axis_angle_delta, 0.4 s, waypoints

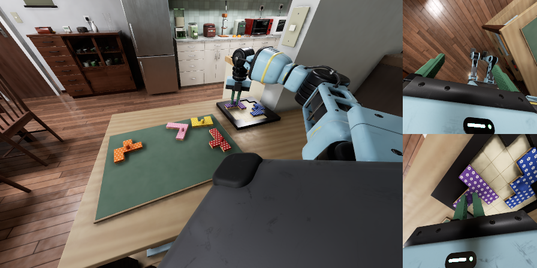R 420 -690 47, 1 1 -100, -94 -35 -1, 14. L 361 246 287, 0 0 -100, 0 -100 0, 110. Base. Head -55 42. Camera 199 -69 392, 43 -61 -67, -82 -57 0

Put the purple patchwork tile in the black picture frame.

right position: 0.0 0.0 -1.0; gripper: 0.0
base: 0.0 0.0 0.0
